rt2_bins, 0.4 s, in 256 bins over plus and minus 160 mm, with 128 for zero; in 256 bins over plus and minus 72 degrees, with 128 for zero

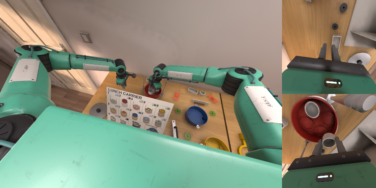R 569 44 105, -14 16 -98, -79 -61 1, 43. L 549 266 122, 0 0 -100, -99 13 0, 17. Base. Camera 125 19 738, 52 13 -84, 25 -97 0

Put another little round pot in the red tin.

0 145 146 118 128 128 128 179 128 128 128 128 128 128 216 128 128 128
